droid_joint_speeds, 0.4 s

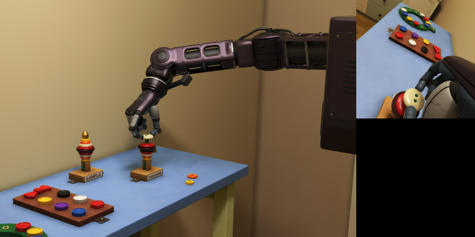R joints 86 25 -97 54 130 -66 -58, 578 -68 93, -18 4 -98, 20 98 1, 14, tips 14 21 90, 14 57 91, 5 37 56, -8 35 50, -18 34 46. Torso joints 529. Camera -170 938 424, 54 -82 -22, -83 -55 2

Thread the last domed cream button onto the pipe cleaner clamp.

[-0.08, -0.03, 0.02, -0.07, -0.02, 0.02, -0.06, 1.00, 0.001, 0.006, -0.002, 0.001, -0.006, -0.002, 0.000, 0.002, -0.002, 0.000, 0.001, -0.004, 0.000, 0.003, -0.003, 0.000]
